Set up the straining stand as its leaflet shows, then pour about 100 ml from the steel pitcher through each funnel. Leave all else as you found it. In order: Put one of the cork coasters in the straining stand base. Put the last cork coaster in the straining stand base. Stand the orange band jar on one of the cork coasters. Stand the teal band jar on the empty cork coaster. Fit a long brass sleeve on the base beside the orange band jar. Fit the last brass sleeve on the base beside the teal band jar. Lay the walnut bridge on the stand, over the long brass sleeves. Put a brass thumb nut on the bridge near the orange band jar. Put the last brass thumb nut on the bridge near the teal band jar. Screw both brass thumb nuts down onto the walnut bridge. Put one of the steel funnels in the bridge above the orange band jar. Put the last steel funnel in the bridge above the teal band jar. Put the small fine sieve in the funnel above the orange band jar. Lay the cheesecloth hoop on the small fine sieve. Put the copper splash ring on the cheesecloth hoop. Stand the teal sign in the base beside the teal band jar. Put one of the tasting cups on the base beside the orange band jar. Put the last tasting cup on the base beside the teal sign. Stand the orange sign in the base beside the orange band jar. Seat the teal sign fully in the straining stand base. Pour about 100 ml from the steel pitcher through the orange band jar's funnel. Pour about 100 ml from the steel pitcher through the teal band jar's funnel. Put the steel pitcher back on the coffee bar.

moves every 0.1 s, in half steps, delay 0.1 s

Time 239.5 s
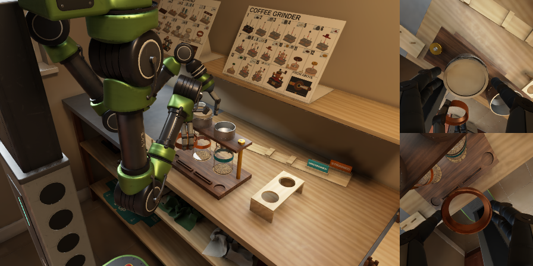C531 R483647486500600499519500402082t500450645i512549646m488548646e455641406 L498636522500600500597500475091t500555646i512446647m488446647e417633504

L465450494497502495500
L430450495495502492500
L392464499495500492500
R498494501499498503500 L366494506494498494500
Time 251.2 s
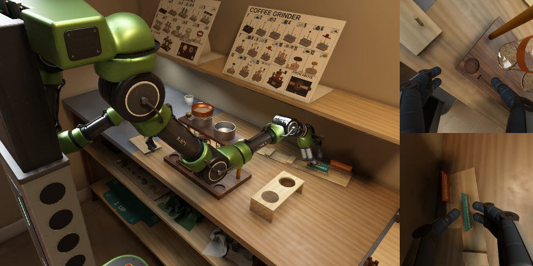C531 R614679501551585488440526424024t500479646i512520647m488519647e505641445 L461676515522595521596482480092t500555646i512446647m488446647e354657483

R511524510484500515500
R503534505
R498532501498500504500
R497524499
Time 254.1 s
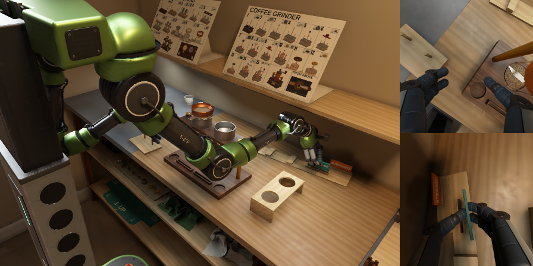C531 R613679494545588484439517423000t500494644i512509647m488509647e505642442 L460677532515591540596497472065t500541646i512459646m488460646e362659482

R407440386499504503500 L526498647526500500500
R400432393494506506500 L556498642515494490500
R394430402491508508500 L586500633506490484500
R388430408488510510500 L604502621502488482500
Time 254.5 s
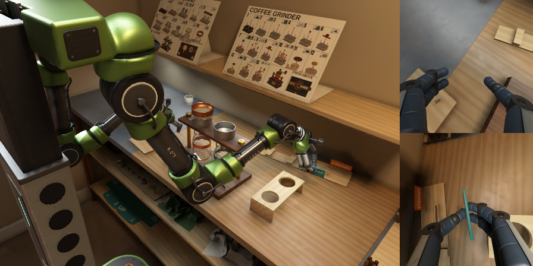C531 R596668472545588483438517423000t500494644i512509647m488509647e488654428 L465677560513582555596504471065t500541646i512459646m488460646e378661488

R380438411487512513500 L617502608501488483500
R376448411485512514500 L621504598503488486500
R373472411484512513500 L613504589505490490500
R372498409486510511500 L596506578507492493500
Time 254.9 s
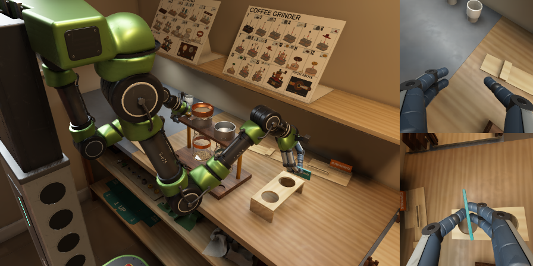C531 R576658456538589474433507426000t500494644i512509647m488509647e478658422 L484678580516580557597496478065t500541646i512459646m488460646e396660502

R378530407488508508500t500526484i500475486 L569504563508494495500
R386554405492506505500 L545502544508498497500
R402560411 L524500525
R417552420498504501500
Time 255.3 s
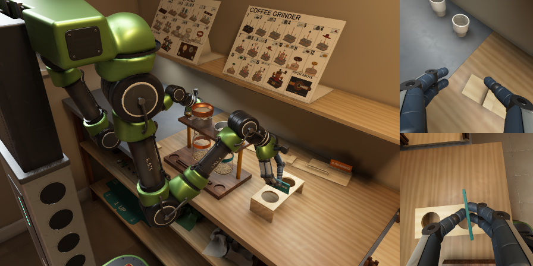C531 R555663440533589468430500429000t500494644i512509647m488509647e457662411 L496679591516578561598495481065t500541646i512459646m488460646e404657509

R438536438
R456520454 L500500500
R475508473498502501500
hold
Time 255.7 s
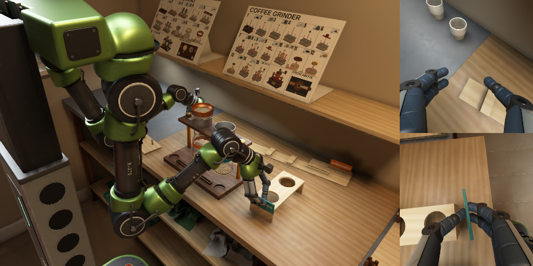C531 R545669429533589467429500430000t500494644i512509647m488509647e444660405 L497679592516577562598495481065t500541646i512459646m488460646e404657509

hold
hold
hold
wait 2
L497498499
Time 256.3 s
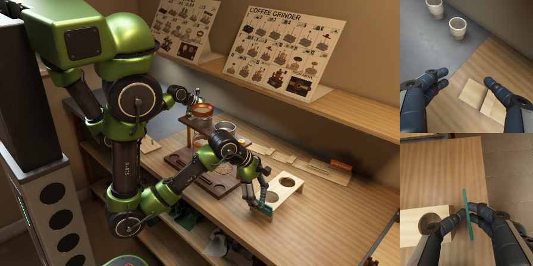C531 R544670429532589466428499430000t500494644i512509647m488509647e443660405 L497679592516577561598495481065t500541646i512459646m488460646e404657509

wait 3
Rt500525485i500475485m500475486 B500501500
B500508500
R497498499 L497498499 B500519500
B500532500
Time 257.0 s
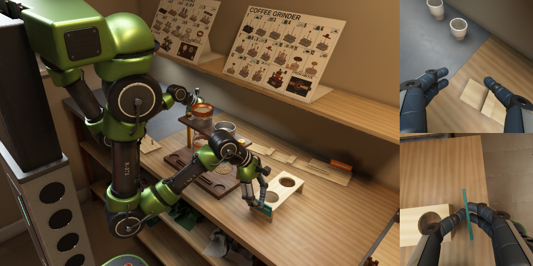C531 R543670430532589467428499430000t500494644i512508646m488509646e441660407 L495678594516577562598495481065t500541646i512459646m488460646e402657512

B500543500
B500553500
B500560500
B500564500
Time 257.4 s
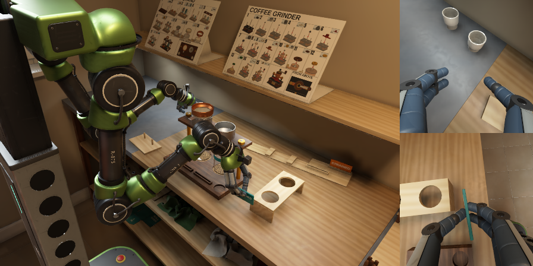C531 R529670444532589466428499430000t500494644i512508646m488509646e431660418 L482679608516577562598495481065t500541646i512459646m488460646e392657522

B500566500
B500566500
B500563500
B500558500
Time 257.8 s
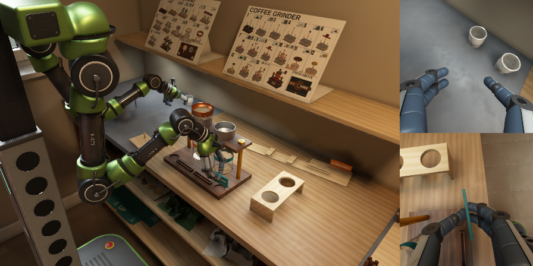C531 R508669467532588466428499430000t500494644i512508646m488509646e407660443 L460679630516577561598495481065t500541646i512459646m488460646e368657547

B500552500
B500543500
B500532500
B500520500
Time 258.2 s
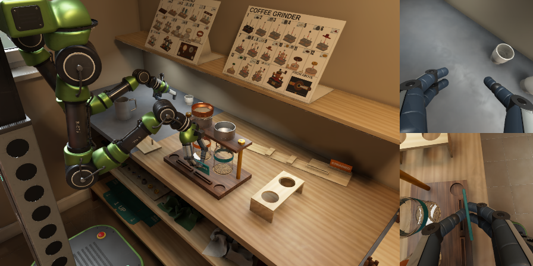C531 R494669481532588466428499430000t500494644i512508646m488509646e394660457 L447679645516577561598495481065t500541646i512459646m488460646e355657561

B500509500
hold
hold
hold
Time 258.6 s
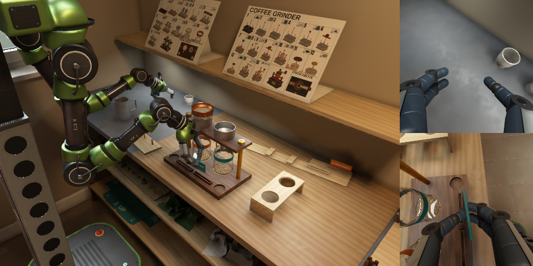C531 R494670482532589466428499430000t500494644i512508646m488509646e393660458 L446678645516577562598495480065t500541646i512459646m488460646e354657563

hold
hold
hold
hold
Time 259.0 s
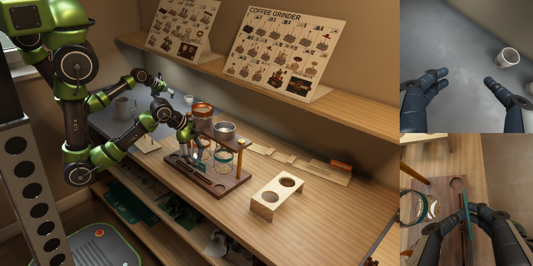C531 R493669482532588466428499430000t500494644i512508646m488509646e393660458 L446679646516577561598495481065t500541646i512459646m488460646e354657563

hold
R501506497498502501500 L511500502503500501500
R502514496496506500500t500525486i500474485 L524500508504500500500
R508526497491510501500 L551498520507498500500
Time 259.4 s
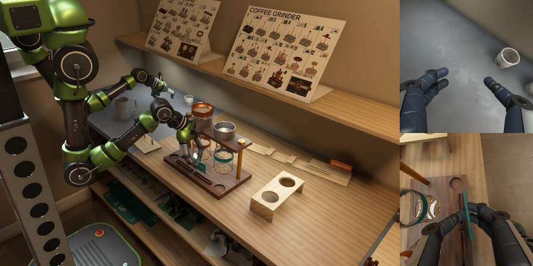C531 R494671482531588465427498431000t500493644i512508646m488509646e393660458 L448679646516576562598495481065t500541646i512459646m488460646e355656563

R513534499488512503500 L575494528512498500500
R517530501489512502500 L604484535516496499500
R517520504492510503500 L622480538519498497500
R511508502496506500500 L616492539519498500500
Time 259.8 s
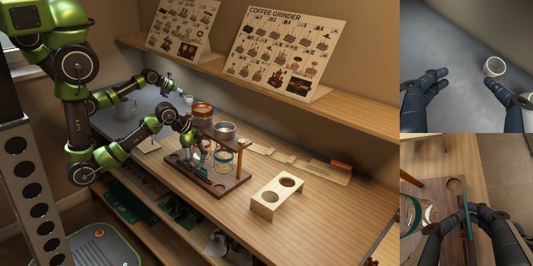C531 R496676482527586457423493437000t500493645i512508646m488509646e396661459 L464677652515571569598497482065t500541646i512459646m488460646e367650569

L598510537518498502500
L569518529514498503500
L546516520510500501500
L524508511
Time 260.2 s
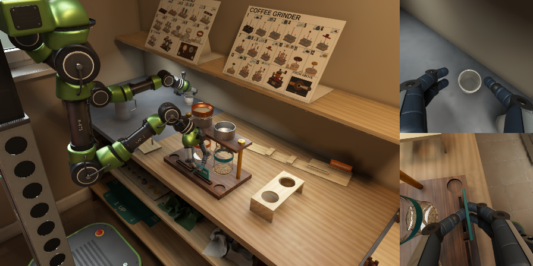C531 R497676482527586456422492438000t500493645i512508646m488509646e397661460 L478679658513565575599500483065t500541646i512459646m488460646e379642574

hold
hold
L497498499500500500500
hold
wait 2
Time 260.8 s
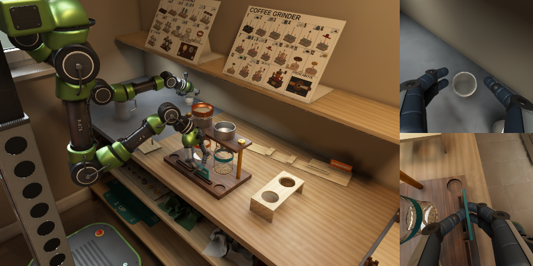C531 R497676482527586456422492438000t500493645i512508646m488509646e397661460 L479680659513564576599500483065t500541646i512459646m488460646e381641575

R500500500501500502500
R501502502502500503500
R504504502505500504500
R505506504506500506500
R508506505508500505500
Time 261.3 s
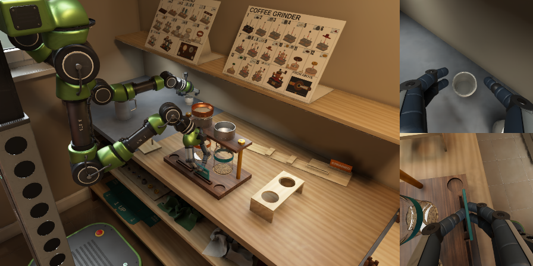C531 R498677482525587458422492438000t500493645i512508646m488509646e398661460 L479680659513564576599500483065t500541646i512459646m488460646e381641575

R508506505506500506500
R505508504506500506500
R504508502505500504500
R501510502t500524487i500474484m500475486
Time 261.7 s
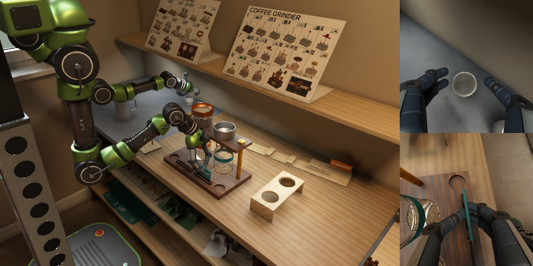C531 R499678483522590461423492437000t500493645i512508646m488509646e401661462 L479680659513564575599500483065t500541646i512459646m488460646e381641575

R502510499
R501510497
R502508496497500499500
R501508497494500494500
